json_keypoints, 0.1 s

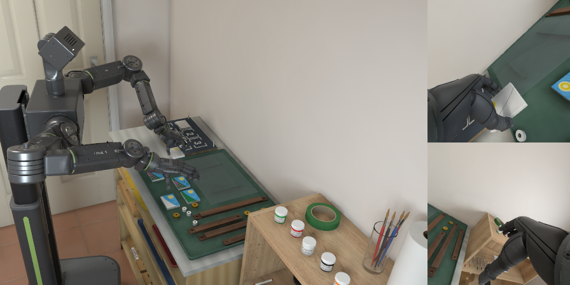R 462 -391 1157, 42 -3 -91, 90 -8 42, 81, tips 13 -10 103, 18 89 104, 3 90 105, -11 90 102, -24 88 86. L 507 151 921, 1 -1 -100, -96 -27 -1, 52, tips 13 -8 104, 20 -72 105, 5 -72 105, -8 -33 49, -18 -34 44. Base. Camera 296 -1507 2000, 19 83 -52, 98 -19 6
{"right": {"points": [412.2, -386.9, 1265.7, 416.8, -387.0, 1135.7, 507.8, -394.9, 1177.8], "thumb": [12.5, -10.4, 103.3], "index": [17.7, 89.1, 104.2], "middle": [3.3, 89.7, 105.3], "ring": [-10.5, 90.0, 102.2], "little": [-23.7, 87.9, 85.7]}, "left": {"points": [506.5, 152.2, 1041.3, 473.0, 141.8, 921.1, 541.9, 160.8, 921.6], "thumb": [12.8, -7.6, 104.4], "index": [20.0, -71.8, 105.4], "middle": [5.3, -71.7, 105.2], "ring": [-8.3, -33.2, 49.1], "little": [-18.2, -34.0, 44.2]}, "base": [0.0, 0.0, 0.000]}

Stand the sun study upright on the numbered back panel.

{"right": {"points": [412.4, -385.8, 1266.0, 416.9, -386.2, 1135.9, 507.9, -394.0, 1178.0], "thumb": [12.5, -10.3, 103.3], "index": [17.8, 89.0, 104.3], "middle": [3.3, 89.6, 105.3], "ring": [-10.6, 89.9, 102.2], "little": [-23.7, 87.8, 85.8]}, "left": {"points": [538.7, 233.1, 1048.3, 513.9, 223.8, 927.8, 568.8, 239.0, 928.8], "thumb": [12.9, -20.0, 103.5], "index": [19.7, -66.1, 105.4], "middle": [5.0, -64.4, 104.3], "ring": [-8.3, -33.8, 48.6], "little": [-17.9, -34.1, 44.0]}, "base": [-0.1, -0.1, 0.000]}
